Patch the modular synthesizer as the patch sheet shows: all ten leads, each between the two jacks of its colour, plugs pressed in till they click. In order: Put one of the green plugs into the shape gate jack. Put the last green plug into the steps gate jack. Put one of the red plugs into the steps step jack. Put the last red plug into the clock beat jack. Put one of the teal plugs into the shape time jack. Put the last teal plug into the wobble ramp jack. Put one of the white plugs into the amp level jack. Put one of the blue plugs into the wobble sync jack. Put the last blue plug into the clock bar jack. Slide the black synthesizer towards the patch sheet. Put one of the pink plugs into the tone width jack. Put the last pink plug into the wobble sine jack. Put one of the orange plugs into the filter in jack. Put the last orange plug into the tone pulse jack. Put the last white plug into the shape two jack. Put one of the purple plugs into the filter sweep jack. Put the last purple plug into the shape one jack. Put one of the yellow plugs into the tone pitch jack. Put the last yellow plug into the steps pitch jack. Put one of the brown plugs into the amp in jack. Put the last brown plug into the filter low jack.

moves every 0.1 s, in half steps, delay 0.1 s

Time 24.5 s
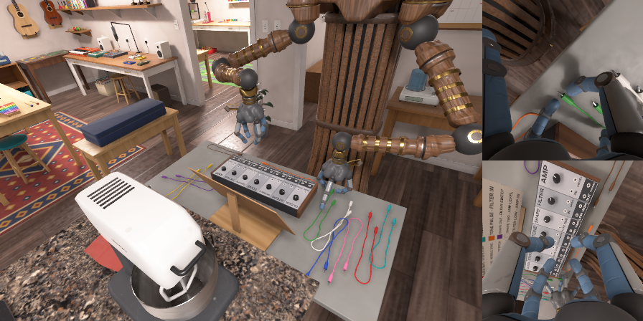C536 R498656505500600500589500545052t500464679i536500679m500536679r465500679e464599602 L592720473500600500581500441023t500521663i643500661m500479663r354500657e687631434

Lt500495500m500505500
Lt500495500m500505500
Lt500495500m500505500
Lt500495500m500505499
Lt500495500m500506499
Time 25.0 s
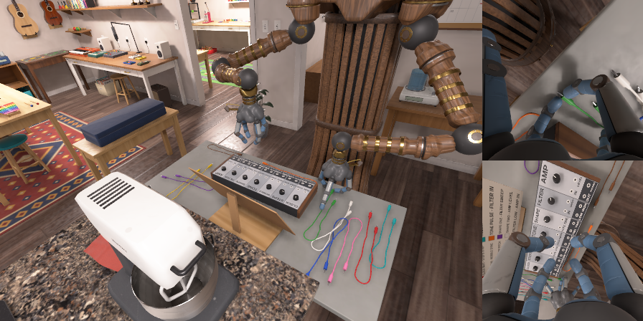C536 R498656505500600500589500545052t500464679i536500679m500536679r465500679e464599602 L592720473500600500581500441008t500514663i643500661m500486663r354500657e687631434

Lt500495500m500505500
Lt500499499m500502498r501500501
R502498499 L503498501t500496496i501500499m500508493r504500504
R506494490501506497500e491478482 L503488501t500489489i498500501m500519482r507500506
R513488476503512492500e483460466 L500470500t500486487i496500503m500523480r508500506
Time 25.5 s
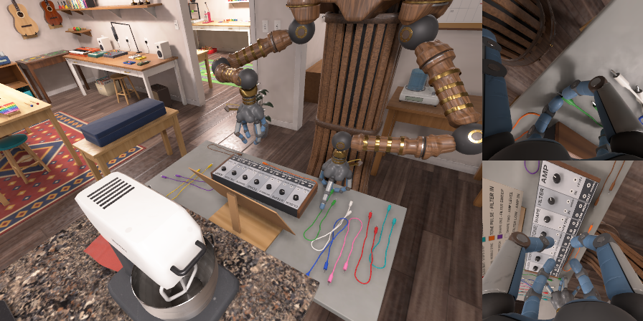C536 R499656504501600500590499544052t500464679i536500679m500536679r465500679e464597601 L592719473500600500581500441005t500512663i641500662m500488662r357500660e687631434

R523478451505524487500e488476439 L496442497498506510500t500485487i496500503m500523480r506500505
R532468429506534481500e498502414 L492422493495514521500t500484486i498500501m500524478r508500506
R538464414509540478500e504510400 L479412486490524529500m500525478r508500506
R540462409513542476500e507504396 L465412479486530538500t500483485i501500499m500526477r505500504
R539462407515542477500e511498392 L455416473483530542500m500526476r503500502
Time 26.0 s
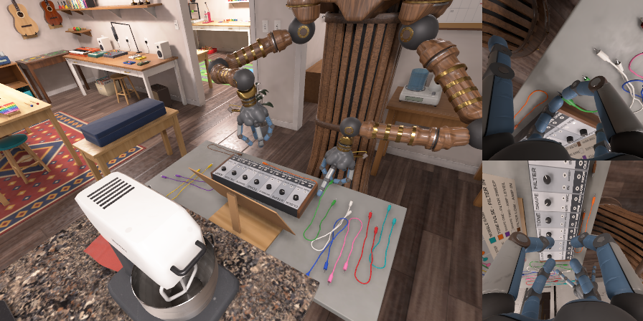C536 R507648484520598505597480512052t500464679i536500679m500536679r465500679e463595579 L586699469478597494569511428004t500512663i630500670m500488663r368500669e695621428

R541462406517544476500e516498396 L450420471480530541500
R541462406518544478500e521496398 L444424468478530540500t500482483i504500497m500527474r500500499
R541464406521542479500e524492401 L438432466473528540500t500481483i503500498m500528474r501500501
R543468407522540478500e530490403 L432442462471528541500m500528473r504500502
R545472411523538480500e534492407 L426450459470526539500
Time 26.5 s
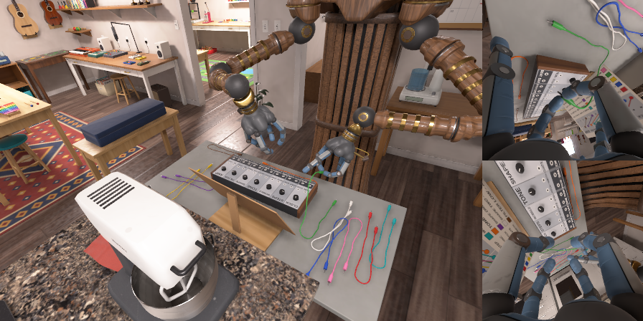C536 R519637457544589512586462467052t500464679i536500679m500536679r465500679e469593550 L568679460442580485540513409004t500512663i630500671m500488663r370500670e703611426

R548488425522534482500e536500420 L428462458471522537500t500480481m500530471r501500501
R547508446518528487500e532510439 L432472462472518534500i502500499r503500502
R537520475510516493500 L451482473478512527500t500479480i501500499m500531469
R526524498 L471490486487508518500r500500499
R526536512 L485494496t500479479m500532468r500500499
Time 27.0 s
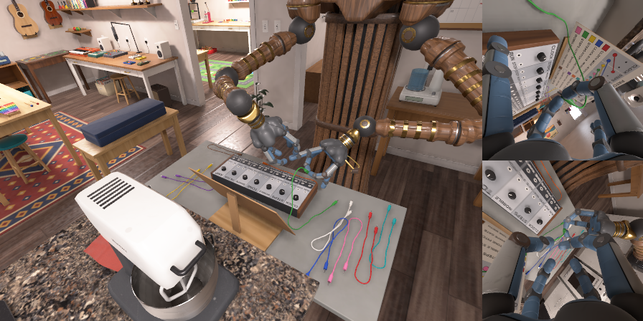C536 R530639445555582515573460445052t500464679i536500679m500536679r465500679e475595537 L552671450421559481524501403004t500512663i631500670m500488663r375500673e704615428

R537550515 Lt500478479i497500502m500532467r501500500
R546566517e513542509 L498500501498500501500t500478478i495500503r506500503
R553572516e517544507 Lm500533466r507500504
R550570515e519542506 L501500502
R546562515e518538505 Lt500477477i496500502m500534464r505500502
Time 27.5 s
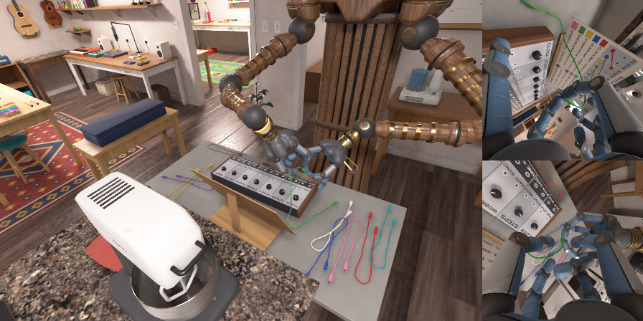C536 R543657448555582514573460445052t500464679i536500679m500536679r465500679e479606540 L551671450420557481524500403004t500512663i626500672m500488663r380500675e704615428

R533546513e514528502
R521532507e509518500 Lt500476476i496500502r503500501
R511514504 Li496500502
Li496500502
hold
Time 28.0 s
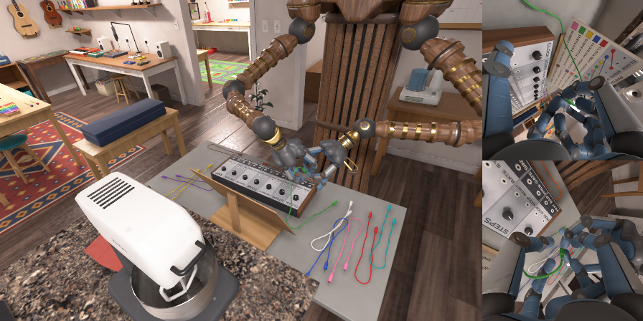C536 R548665449555582514573460445052t500464679i536500679m500536679r465500679e481610540 L551671450420557481524500403004t500512663i621500675m500488663r384500677e704615428

Li497500501m500534463
hold
Li497500501
R499498503
R497498504 L499498503
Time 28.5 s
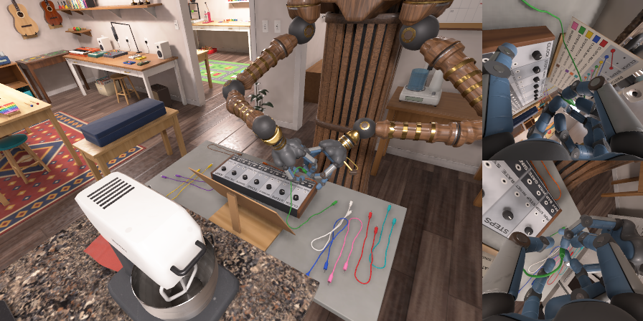C536 R548665450555582514573460445052t500464679i536500679m500536679r465500679e481610540 L551671450420557481524500403004t500512663i617500676m500488663r384500677e704615428

hold
hold
hold
R500500500t500504500i495500500m500495500r505500500
R499502498
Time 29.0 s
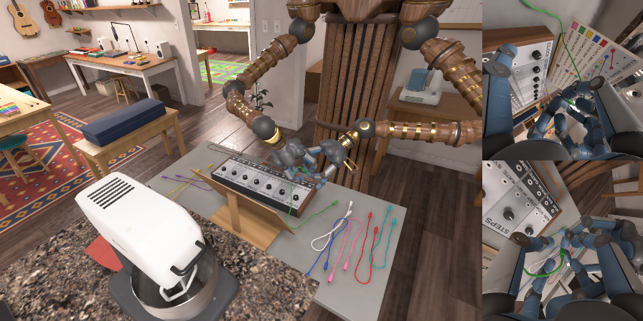C536 R548665449555582514573460445051t500465679i535500679m500535679r465500679e481610540 L551671450420557481524500403004t500512663i617500676m500488663r384500677e704615428

Rt500504500i495500500m500495500r505500500
Rt500504500i495500500m500495500r505500500
Rt500504500i495500500m500495500r505500500
Rt500504500i495500500m500495500r505500500 L500498504
Rt500504501i494500500m500494500r505500500
